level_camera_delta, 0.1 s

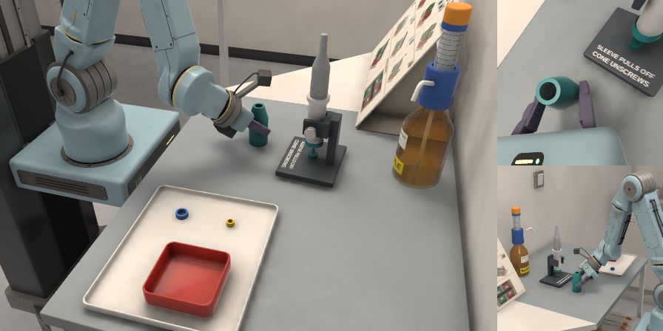R 28 501 808, 70 64 31, 41 -1 -91, 49. Camera 544, 0 59 81, 100 0 0

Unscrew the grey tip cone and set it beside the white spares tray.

R489478490500502501500
